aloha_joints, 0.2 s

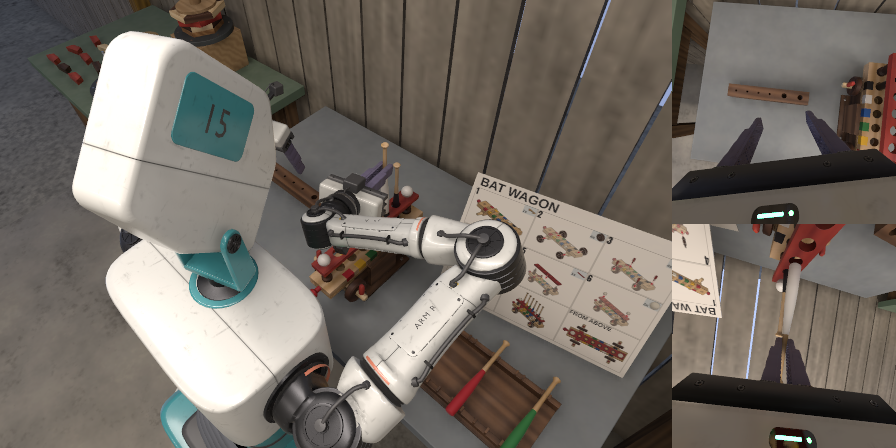R joints 109 8 -102 121 28 -90 108, 507 74 314, 93 24 -26, -25 97 0, 9. L joints 120 73 -100 125 90 -92 -115, 424 332 242, 33 8 -94, 25 -97 0, 80. Torso joints 327. Base. Camera -34 -402 987, 41 50 -76, 71 -70 -9
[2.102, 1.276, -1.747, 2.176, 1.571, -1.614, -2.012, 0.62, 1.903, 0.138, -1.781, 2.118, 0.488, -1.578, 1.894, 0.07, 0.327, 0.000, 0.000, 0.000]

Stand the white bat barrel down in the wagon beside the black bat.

[2.102, 1.276, -1.747, 2.176, 1.572, -1.614, -2.011, 0.62, 1.892, 0.135, -1.790, 2.119, 0.475, -1.580, 1.899, 0.00, 0.327, 0.000, 0.000, 0.000]
